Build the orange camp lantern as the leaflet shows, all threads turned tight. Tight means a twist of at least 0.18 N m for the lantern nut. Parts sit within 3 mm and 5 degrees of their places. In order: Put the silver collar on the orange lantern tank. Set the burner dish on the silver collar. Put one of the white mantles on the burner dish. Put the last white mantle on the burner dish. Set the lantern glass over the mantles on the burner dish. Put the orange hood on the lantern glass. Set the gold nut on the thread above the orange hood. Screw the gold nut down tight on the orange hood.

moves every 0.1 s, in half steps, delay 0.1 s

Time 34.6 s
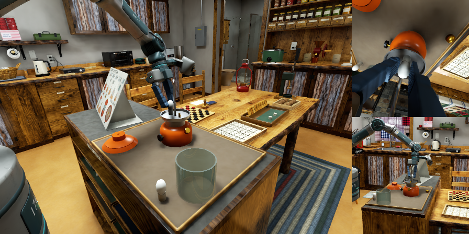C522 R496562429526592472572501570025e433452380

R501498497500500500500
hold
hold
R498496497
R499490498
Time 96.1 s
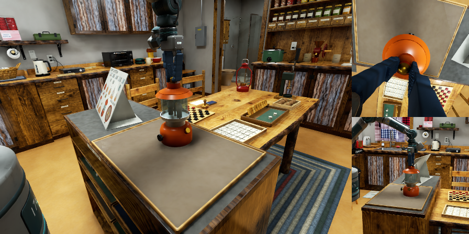C522 R496535425500600499449500586026e434435360

R510498501500610500500
R509498499499610498500
R510498497499610498500
R509498492499610498500
R508498490500610500500
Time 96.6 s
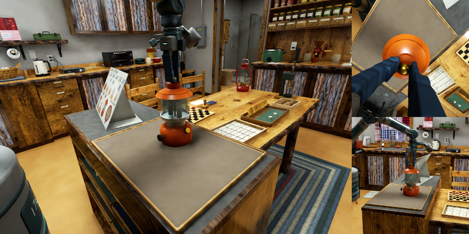C522 R500535425500600499549501587026e436437361

R505498490500610500500
R504498488499610498500
R502498487499610498500
R499498487500610500500
R496498486500610500500
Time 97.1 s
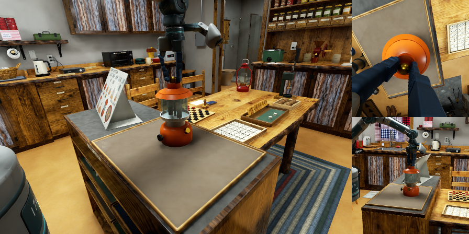C522 R502535422500600500600500502026e437436360

R494498487498602501510
R495498491498564501500
hold
hold
hold
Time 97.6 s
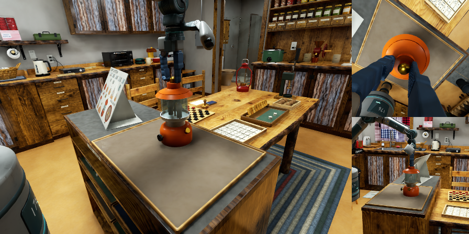C522 R501535420500600500584500445036e436435359

hold
R498496497500502500500
R498496497500496500500
R501496502500456500500
R503496510500412500500
R503498512500392500500
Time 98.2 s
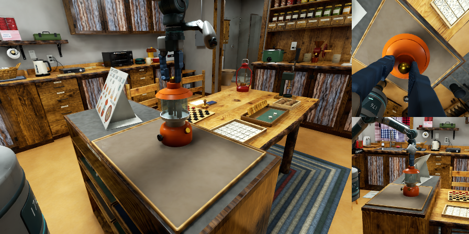C522 R502535421500600499594500465036e437436359

R501498513500390500500
R496496512501390502500
R493496511501390502500
R489498509502390499500
R485498507502390499500
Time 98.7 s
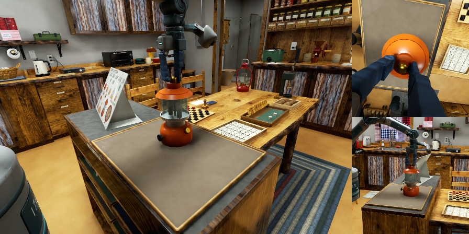C522 R501535425499600499578501563036e437438362

R484496505502390499500
R485496502501390502500
R482498497501390502500
R482498494500390500500
R483496491500390500500
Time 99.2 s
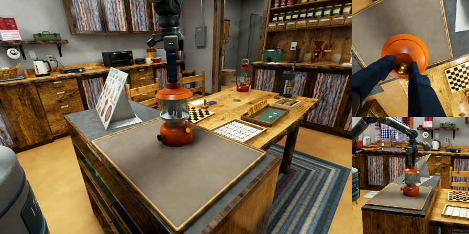C522 R497535426500600500484500599036e435436362

R486498488500390500500
R489498486501390502500
R491498485499390503500
R494498483498390501500
R496498481500390500500
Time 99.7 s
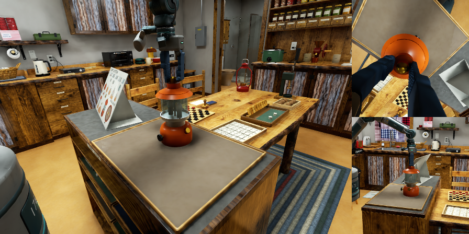C522 R494535423500600500407500536036e432433359

R500496481500390500500
R503496482500390500500
R507498484498390501500
R511498487498390501500
R512498488500390500500
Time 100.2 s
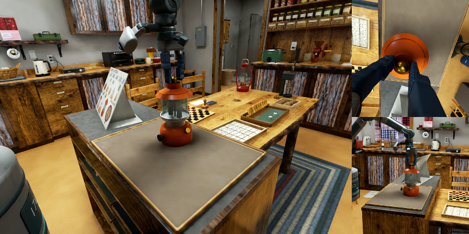C522 R495535419500600501422500437036e432431357

R511498491500390500500
R513496494499390498500
R513498499499390498500
R512498504500390500500
R510498508500398500482
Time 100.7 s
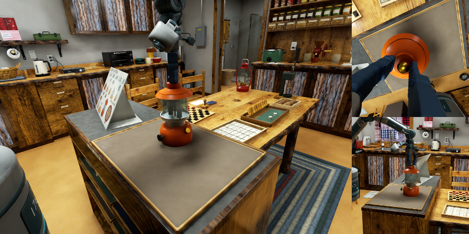C522 R499535418499600500515500401036e435433357

R505498504501436497500
R501496502501478497500
R497496499
hold
hold
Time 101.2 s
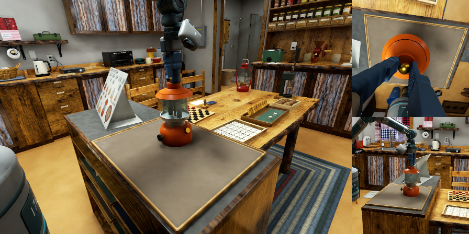C522 R500535419500600499552500414026e436434358

R496496498501508502500
R493496497503546501500
R488496496502588499500
R486496497502608499500
R486496499501610502500
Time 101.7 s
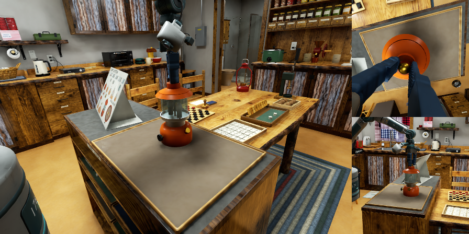C522 R499535419500600500509500400026e435433358

R487496501501608502500
R488496503503608501500
R489496504503610501500
R490496506503610501500
R491496508502610499500
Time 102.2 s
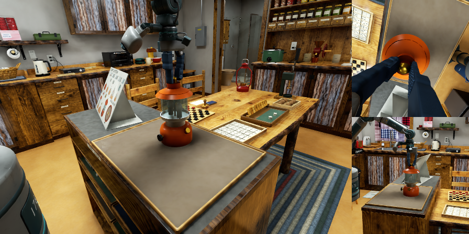C522 R496535420500600499419500441026e433432358

R493496509502610499500
R496496509502610499500
R499496510502610499500
R501496509502610499500
R502498508501610497500
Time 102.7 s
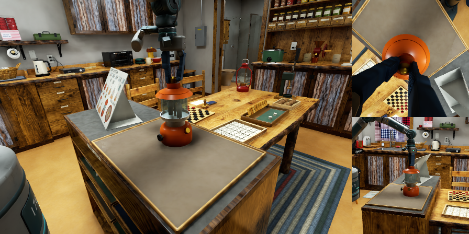C522 R495535423499600499409500541026e433434359

R506498506501610497500
R508498505501610497500
R508498502501610497500
R507498500499604498500
R506498499499578498500
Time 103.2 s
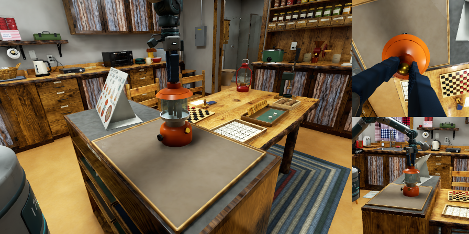C522 R498536425500600500488500599026e435435361

R502498496499552498500
R501498497499540498500
R501498497499536498500
R501498497500536500500
R501498497498536501500
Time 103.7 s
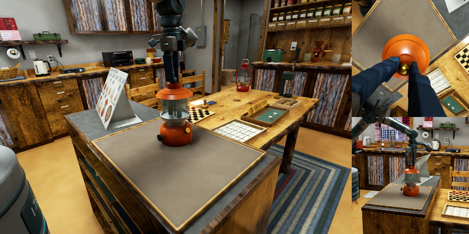C522 R499536425500600500534500594026e435436361

R500498496497536499500
R500498496499538498500
R500498496500538500500
R500498496498536501500
R500498496498536501500
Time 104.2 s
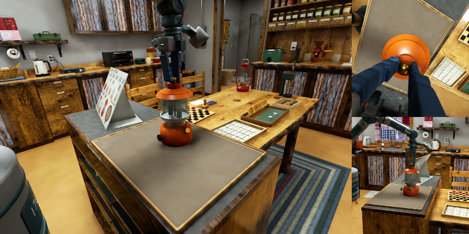C522 R500536425500600500565500576026e436436361

R500498496498536501500
R497498499500494500500
hold
hold
R499498498500500500500
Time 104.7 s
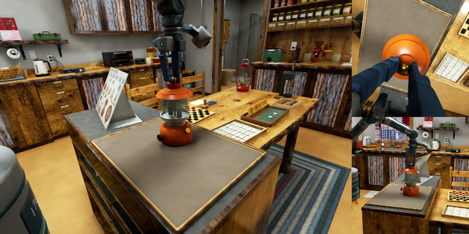C522 R500536424500600500570500571026e436437361

hold
R499498498500506500500
R501498495500544500500
R504498491500590500500
R503498486500612500500
R502498485498610501500
R500498488499572503500
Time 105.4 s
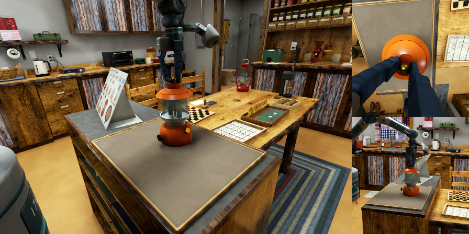C522 R501536423501600501597499524026e436436360

R499498494499528503510
hold
hold
hold
hold
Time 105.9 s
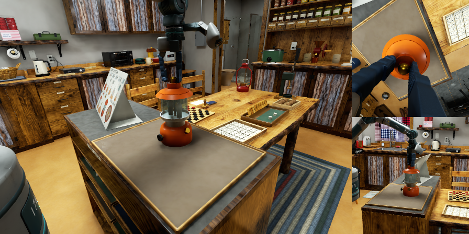C522 R502536422500600500600500492036e437436360

hold
R501486497
R502472496
R494452490
R479440477
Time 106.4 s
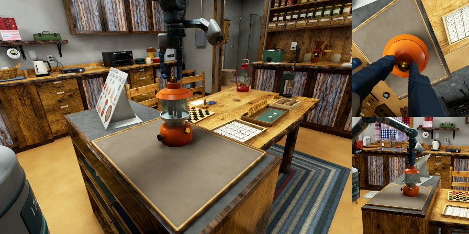C522 R502532422499600500600500492036e437436359

R453448453
R432464434
R423474427
R428478431
R446482449
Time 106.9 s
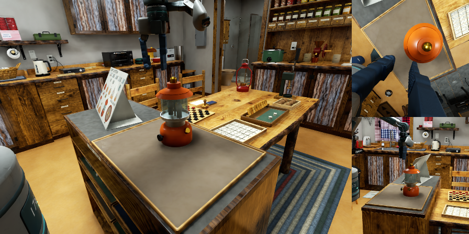C522 R487521408500600500600500492036e424422347

R465486465
R482492483
R493496492
hold
hold
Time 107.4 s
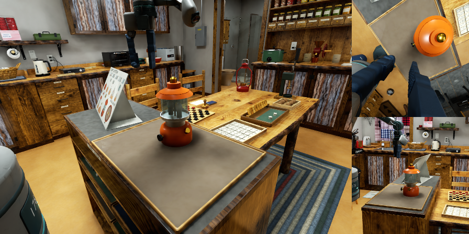C522 R481519401500600500600500492036e417417340

hold
hold
hold
hold
hold
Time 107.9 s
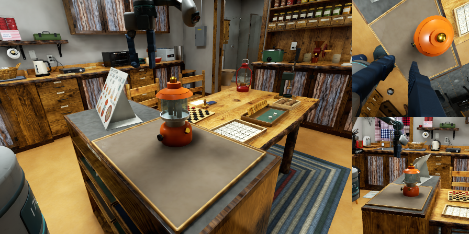C522 R481519401499600500600500492036e417417340

hold
hold
hold
hold
hold
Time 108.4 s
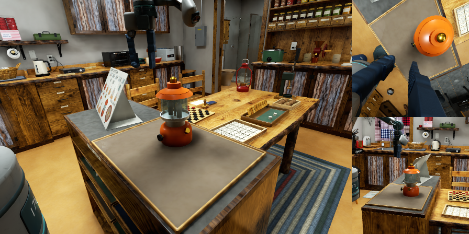C522 R481519401499600500600500492036e417417340

done
